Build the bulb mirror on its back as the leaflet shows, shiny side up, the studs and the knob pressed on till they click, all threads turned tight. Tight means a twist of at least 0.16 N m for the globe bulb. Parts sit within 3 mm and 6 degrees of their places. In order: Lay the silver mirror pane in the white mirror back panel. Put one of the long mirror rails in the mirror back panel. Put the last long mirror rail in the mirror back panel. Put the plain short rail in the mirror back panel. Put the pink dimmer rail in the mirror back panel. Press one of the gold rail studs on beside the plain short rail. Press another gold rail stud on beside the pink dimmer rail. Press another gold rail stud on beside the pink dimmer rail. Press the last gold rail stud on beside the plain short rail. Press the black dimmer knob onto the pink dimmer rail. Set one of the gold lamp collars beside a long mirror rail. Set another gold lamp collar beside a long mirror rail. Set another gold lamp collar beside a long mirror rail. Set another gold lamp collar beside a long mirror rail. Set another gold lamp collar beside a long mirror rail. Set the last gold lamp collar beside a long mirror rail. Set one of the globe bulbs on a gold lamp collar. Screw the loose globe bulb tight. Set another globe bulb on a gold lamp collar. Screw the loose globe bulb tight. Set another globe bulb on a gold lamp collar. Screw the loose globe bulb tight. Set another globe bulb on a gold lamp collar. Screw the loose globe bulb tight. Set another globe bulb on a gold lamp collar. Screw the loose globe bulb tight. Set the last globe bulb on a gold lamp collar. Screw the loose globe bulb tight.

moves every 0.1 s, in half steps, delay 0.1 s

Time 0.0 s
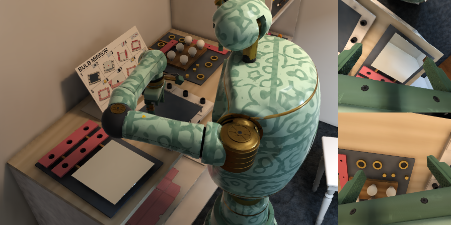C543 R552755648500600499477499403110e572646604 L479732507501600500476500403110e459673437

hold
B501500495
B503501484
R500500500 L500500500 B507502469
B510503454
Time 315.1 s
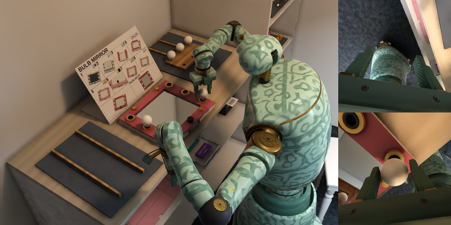C543 R526790597501600499587500548052e566743658 L490775468499600500474500596072e521734405

R500500500499380503500
R500498500499378503500
R502498499498378501500e503476501
R502498499500380500500
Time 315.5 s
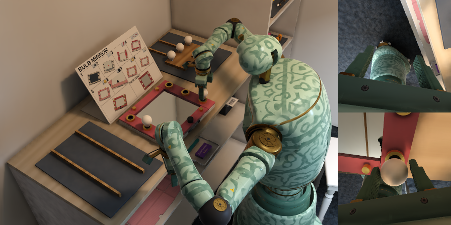C543 R526791597500600500517500599052e566740658 L490775468499600500474500596072e521734405

R500498500500380500500
R500500500498380501500
R500498500498378501500
R502498499498378501500
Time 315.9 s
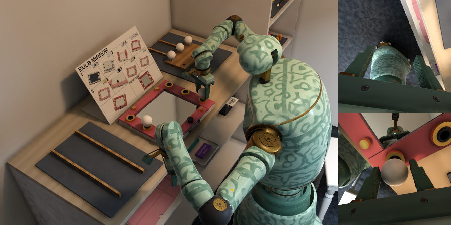C543 R526791597500600500434500575052e566736658 L489775468499600500474500596072e521734405

R502498499498378501500
R500500500498380501500
R500500500498380501500e501482497
R500498500500380500500
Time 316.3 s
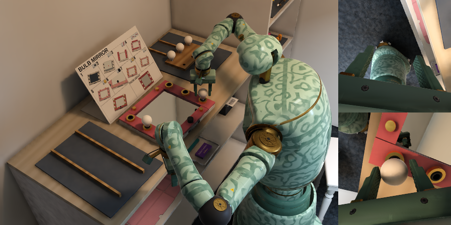C543 R526791597500600500400500494052e566733658 L490775468499600500474500596072e521734405

R500498500500378500500
R502498499498390501500
R502498499498430501500
R503500501500474500500
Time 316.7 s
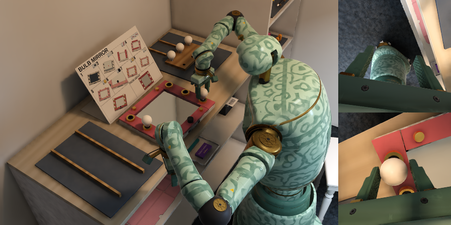C543 R526790597500600500437500423052e566730657 L490775468499600500474500596072e521734405

R500500500
R500498500500500500500
hold
hold
R502500499500518500460
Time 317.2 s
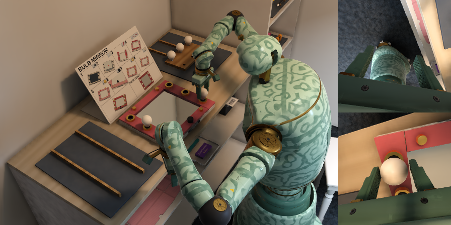C543 R526790597500600500441500419052e566729657 L490775468499600500474500596072e521734405

R502500499500540500460
R500500500500572500460
R500500500502602499490e497506499
R500500500502618499490
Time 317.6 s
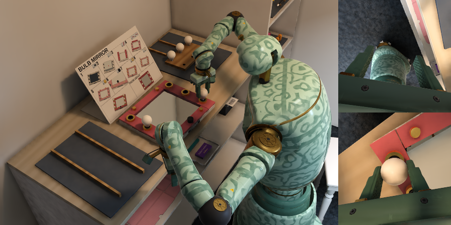C543 R526790597500600500415500448042e566730657 L490775468499600500474500596072e521734405

R500500500502624499490
R500500500502622499500
R502500499501622497500
R502500499501622497500
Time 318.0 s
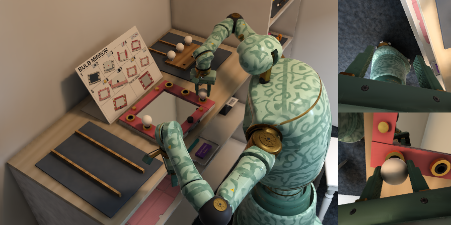C543 R526790597499600500406499535042e566733658 L490775468499600500474500596072e521734405

R502500499501620497500
R502500499501620497500
R502500499499620498500e501512502
R502500499499622498500
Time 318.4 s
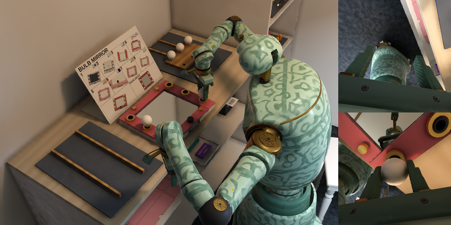C543 R526791597500600501468499595042e566737658 L490775468499600500474500596072e521734405

R502500499499622498500
R502500499500620500500
R500500500502620499500
R500500500502620499500
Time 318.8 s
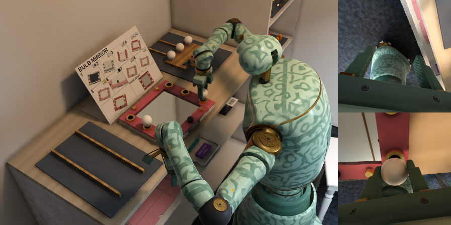C543 R526791597500600500554500584042e566740658 L489775468499600500474500596072e521734405

R502502499502622499500
R502502499502622499500
R502502499501622497500
R502502499501620497500e496516498
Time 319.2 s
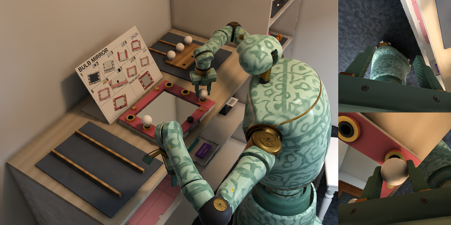C543 R526791597499600500600501509042e565745658 L490775468499600500474500596072e521734405

R502502499501612497500
R502502499501572497500
R502500499499528498500
hold
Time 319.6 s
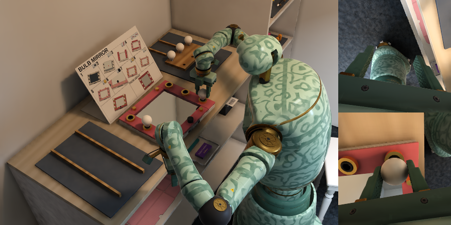C543 R526791597499600500585501447042e565748657 L490775468499600500474500596072e521734405

hold
R502500499499482498510
R502500499499460498500
R500500500499426498500
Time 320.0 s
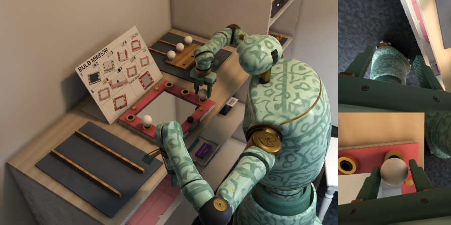C543 R526791597499600500589501454052e565748657 L490775468499600500474500596072e521734405

R500500500497398499500
R502498499498382501500
R502498499498380501500
R500498500498380501500
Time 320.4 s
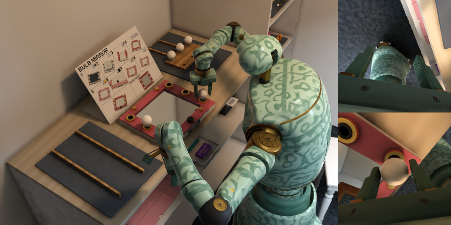C543 R526791597500600500596500527052e565745658 L490775468499600500474500596072e521734405

R501498502498378501500
R501498502499380503500
R502498499499378503500e503474501
R502498499500380500500
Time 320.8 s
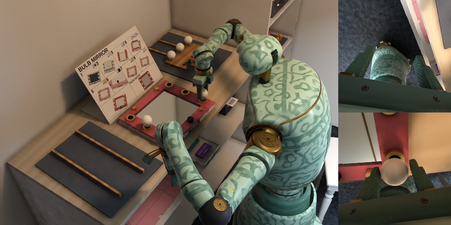C543 R526791597500600500539500592052e566741658 L490775468499600500474500596072e521734405

R500498500500378500500
R500500500498380501500
R500500500498380501500
R500498500498380501500
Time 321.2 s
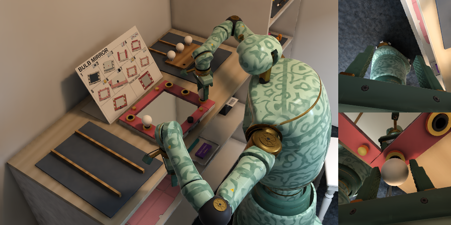C543 R526791597500600500452500587052e566737658 L489775468499600500474500596072e521734405

R500498500498380501500
R502498499500380500500
R502498499500380500500
R500498500498380501500e504478500
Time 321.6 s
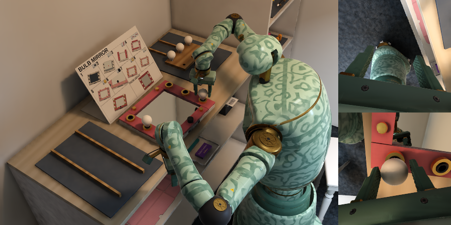C543 R526791597500600501402500517052e566734657 L490775468499600500474500596072e521734405

R501500502498378501500
R500498500498380501500
R502498499500380500500
R500498500500378500500
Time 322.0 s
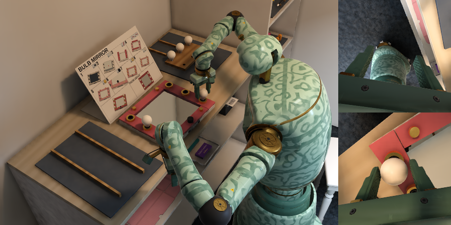C543 R526791597500600500425500434052e566730657 L490775468499600500474500596072e521734405

R500498500498386501500
R502500499498430501500
R502500499500474500500
hold
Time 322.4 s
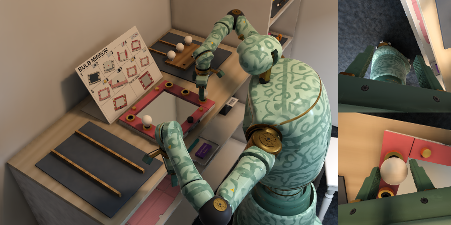C543 R526791597500600500481500402052e567728657 L490775468499600500474500596072e521734405

hold
R501498502500518500495
R501498502500540500500
R502500499500572500495
